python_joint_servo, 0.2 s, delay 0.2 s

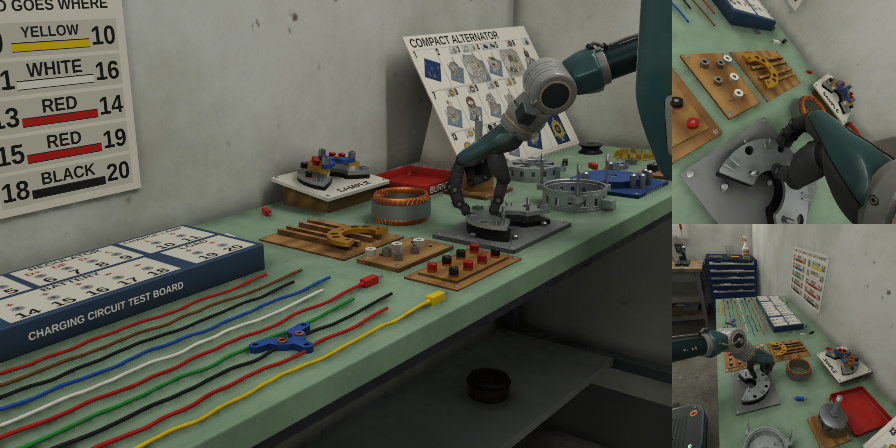R joints 89 74 -110 110 63 -37 28, 518 -278 37, 1 -3 -100, 94 35 0, 31, tips 13 24 124, 24 68 125, 7 72 125, -10 42 56, -22 41 51. Torso joints 708. Base. Camera -178 815 368, 66 -71 -27, -74 -67 -4
arm.servo_j([1.555, 1.296, -1.912, 1.927, 1.097, -0.650, 0.493])
arm.gripper.move(0.031)
arm.move_thumb(0.013, 0.024, 0.124)
arm.move_index(0.024, 0.068, 0.125)
arm.move_middle(0.007, 0.072, 0.125)
arm.move_ring(-0.010, 0.042, 0.056)
arm.move_little(-0.022, 0.041, 0.051)
torso.move(0.708)
base.move(0.000, 0.000, 0.000)

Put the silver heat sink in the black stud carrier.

arm.servo_j([1.529, 1.287, -1.916, 1.912, 1.072, -0.624, 0.508])
arm.gripper.move(0.016)
arm.move_thumb(0.019, 0.059, 0.110)
arm.move_index(0.022, 0.053, 0.120)
arm.move_middle(0.006, 0.054, 0.118)
arm.move_ring(-0.010, 0.043, 0.056)
arm.move_little(-0.021, 0.041, 0.051)
